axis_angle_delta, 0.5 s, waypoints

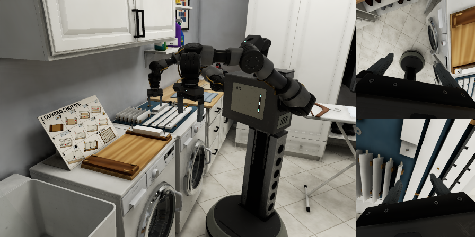R 270 -711 107, 0 -1 -100, -87 49 0, 72. L 605 59 335, 0 0 -100, 0 -100 0, 110. Base. Camera 1237 775 692, -58 -73 -37, -78 62 0

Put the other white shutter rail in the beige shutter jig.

right position: -12.8 -12.4 -1.7; rotation: 0.01 0.00 -1.00 30.2
left position: 0.0 0.0 0.0
base: 0.0 0.0 0.0
